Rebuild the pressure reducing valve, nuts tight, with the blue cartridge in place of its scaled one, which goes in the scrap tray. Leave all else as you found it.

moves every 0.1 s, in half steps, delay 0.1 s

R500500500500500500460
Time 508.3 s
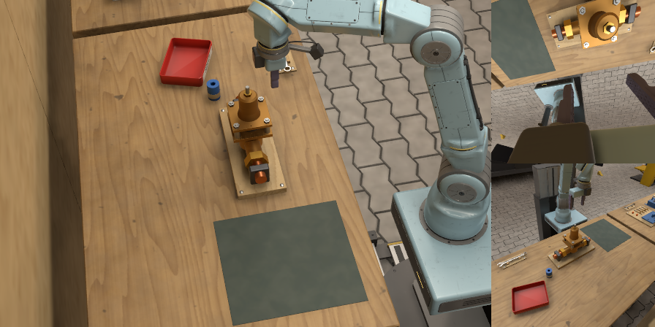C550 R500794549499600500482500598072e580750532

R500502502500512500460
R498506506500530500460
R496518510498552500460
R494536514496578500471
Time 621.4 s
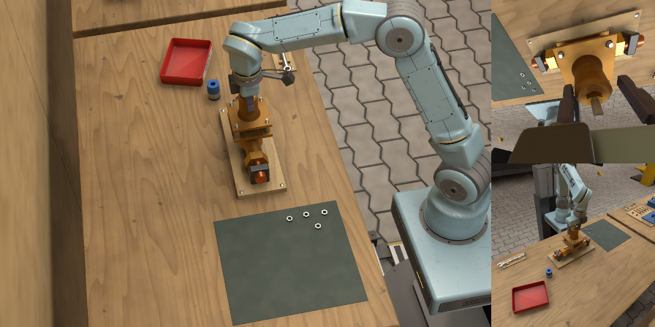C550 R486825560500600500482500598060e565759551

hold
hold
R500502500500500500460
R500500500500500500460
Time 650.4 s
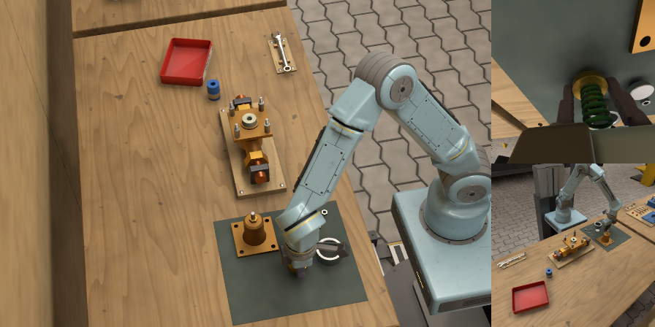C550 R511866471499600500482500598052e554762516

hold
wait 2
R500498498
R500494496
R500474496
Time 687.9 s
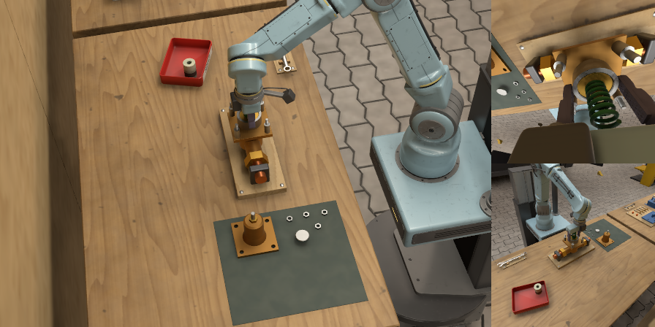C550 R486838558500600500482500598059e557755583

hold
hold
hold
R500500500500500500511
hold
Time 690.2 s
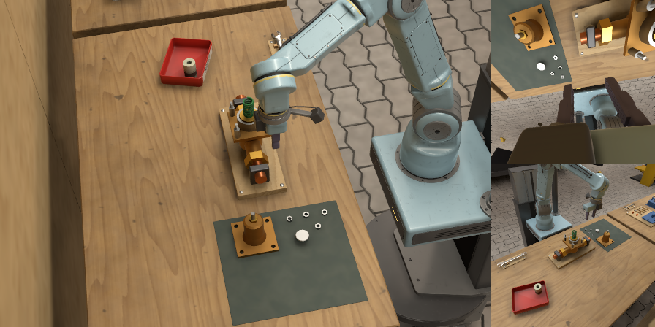C550 R502821520500600500482500598044e564752570

R543546398
R538556406
R534572416500500500500
R530588428
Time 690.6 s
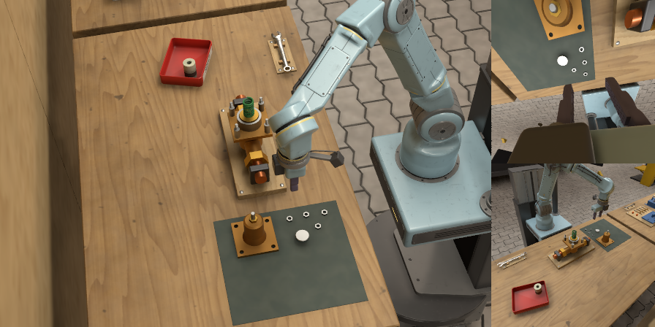C550 R511834499500600500482500598044e557756561

R520600448
R514604468e450534468
R508590484e456530478
R502566496
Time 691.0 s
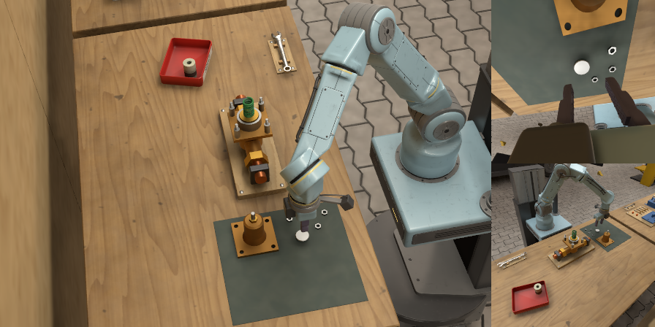C550 R515855491500600500482500598044e547763553

R500540500
R500520500
R500508500
R500506502
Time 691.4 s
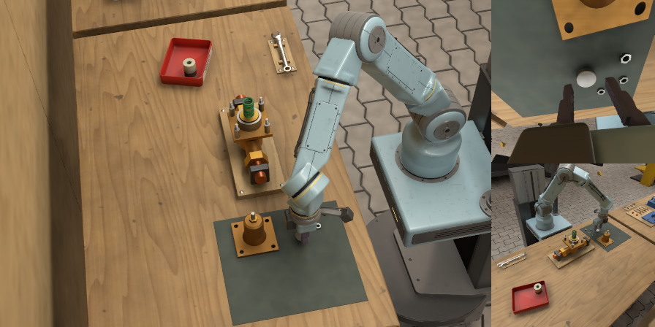C550 R515861491500600500482500598044e544765551

hold
hold
hold
R500512502
R502522504
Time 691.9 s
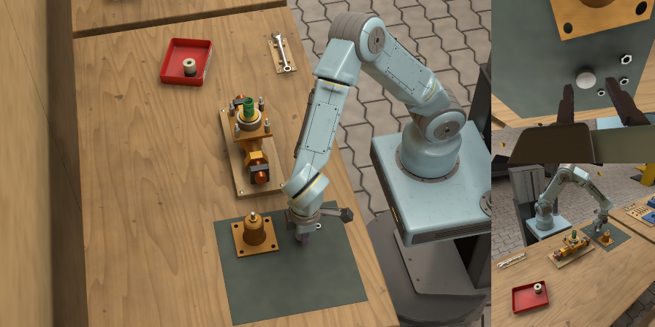C550 R515862491500600500482500598044e544765551

R502522506
R500514506
hold
R500502502
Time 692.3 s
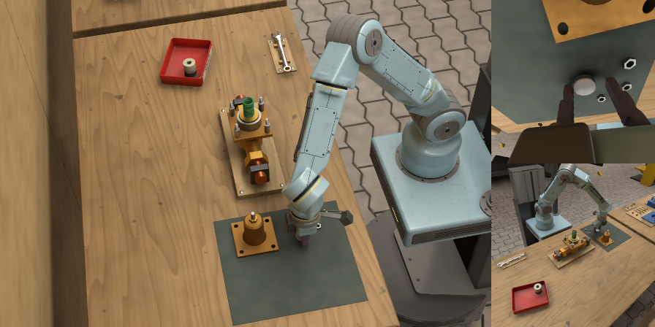C550 R515866492500600500482500598044e543766551

R500500500500500500460
R500500500500500500460
R500500500500500500460
R500500500500500500464
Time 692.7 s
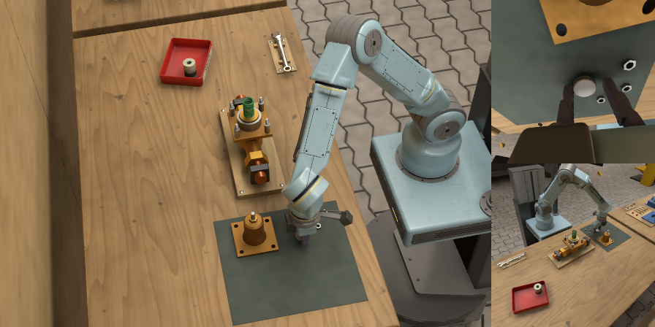C550 R515866492500600500482500598031e543766551

hold
hold
hold
hold
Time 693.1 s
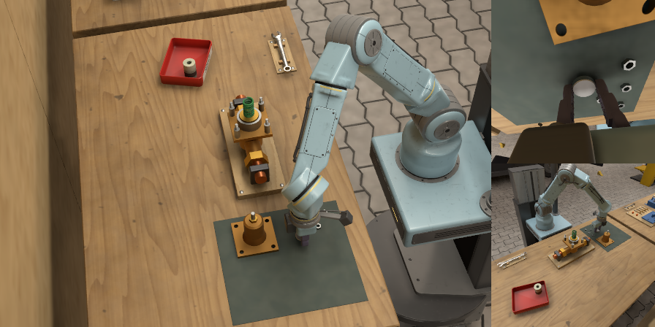C550 R515866492500600500482500598030e543766551

hold
R496482512
R490464526
R480446550
R470438570
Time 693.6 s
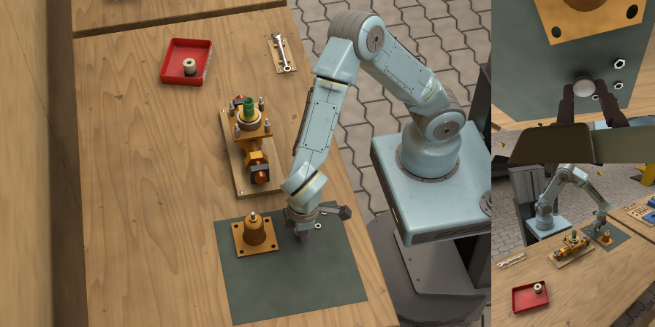C550 R513861496500600500482500598030e546762556

R466434584
R466434588
R466436586e536478552
R464434588
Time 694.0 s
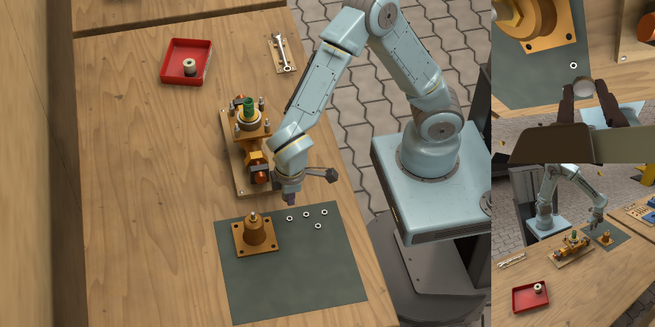C550 R505847514500600500482500598030e555756569

R464436588
R464436588
R464436590
R464436588
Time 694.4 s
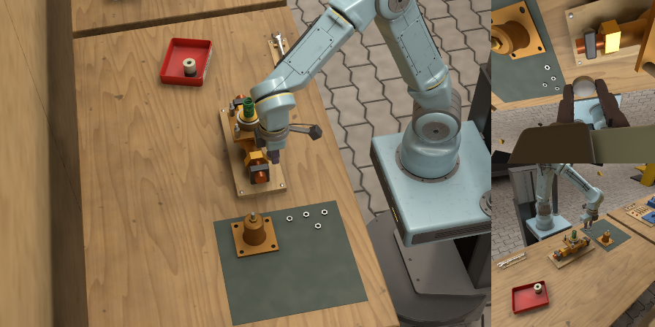C550 R497832534500600500482500598030e563753576

R464436588
R464440588
R468450580
R472464568
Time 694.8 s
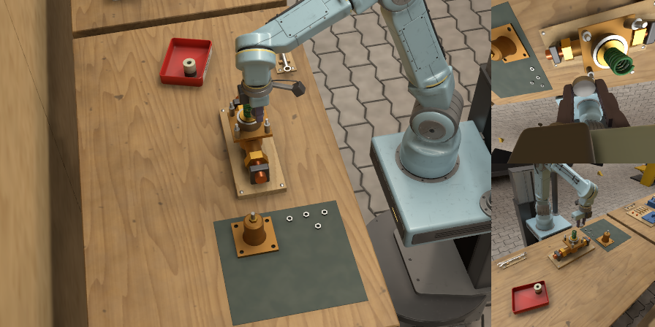C550 R489819553500600500482500598030e565752580

R480486546500500500500
R490506522
R498514506
R500514502
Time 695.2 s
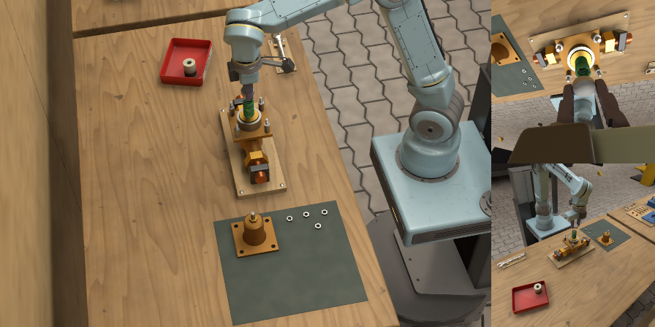C550 R486816562500600500482500598030e563753582

R500510500
hold
R500500500
hold
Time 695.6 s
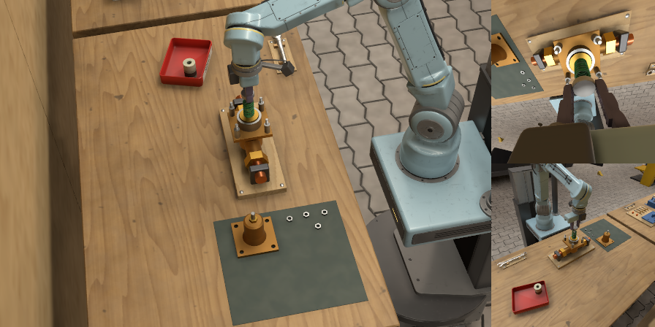C550 R486818562500600500482500598030e563753583

hold
R500506500
R500510500
R500514500
R500514500
R500516500
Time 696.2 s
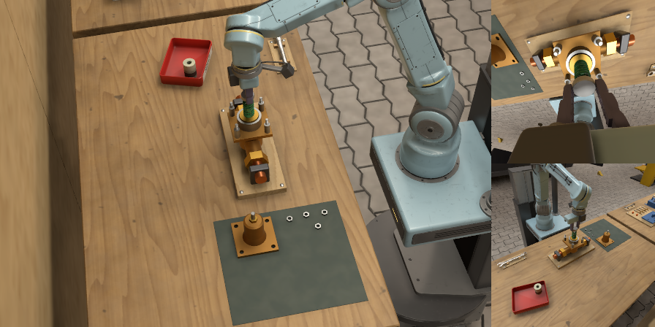C550 R486821562500600500482500598030e563753583

R500514500e494502510
R500508500e496502508
hold
hold
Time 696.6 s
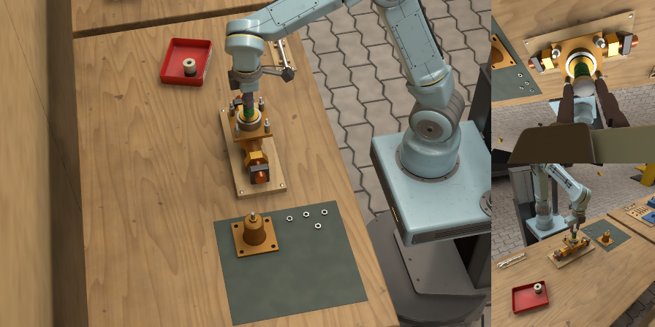C550 R486823562500600500482500598030e562753584

hold
R500502500500500500513
hold
hold
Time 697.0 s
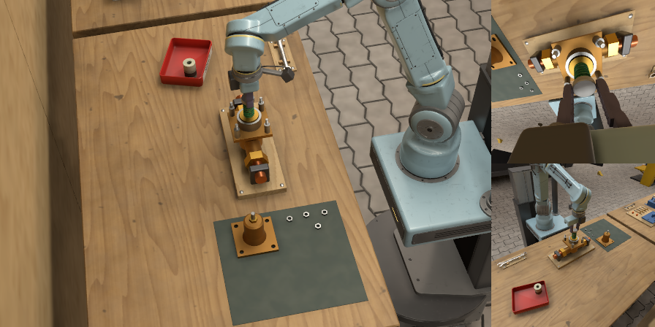C550 R486823562500600501482499598041e562753584

hold
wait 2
R500498498
R500494494
R502476486
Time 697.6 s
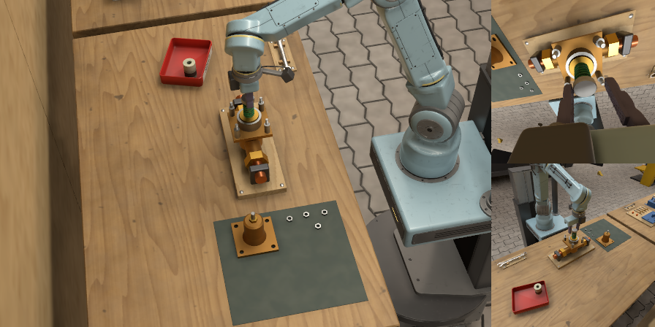C550 R486822561500600500482500598043e562753584

R502460474500500500516
R500464438
R499480404
R501502384
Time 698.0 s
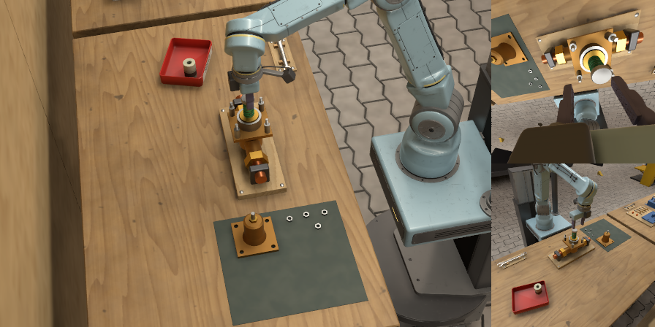C550 R486816549500600501482499598059e561754579

R503518378
R501526376
R501530378e448528458
R501532378
